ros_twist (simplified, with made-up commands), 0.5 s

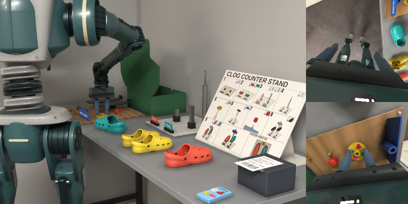R 524 -184 831, 0 1 -100, -46 89 1, 37. L 272 51 1077, 0 0 -100, 0 -100 0, 110. Base. Camera -1431 -455 1294, 98 1 -21, 1 -100 -1

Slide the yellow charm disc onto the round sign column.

right_twist: {linear: {x: 0.000, y: 0.000, z: 0.000}, angular: {x: 0.00, y: 0.00, z: 0.00}}
right_gripper: {position: 0.000}
left_twist: {linear: {x: 0.000, y: 0.000, z: 0.000}, angular: {x: 0.00, y: 0.00, z: 0.00}}
left_gripper: {position: 0.110}
cmd_vel: {linear: {x: 0.000, y: 0.000}, angular: {z: 0.000}}
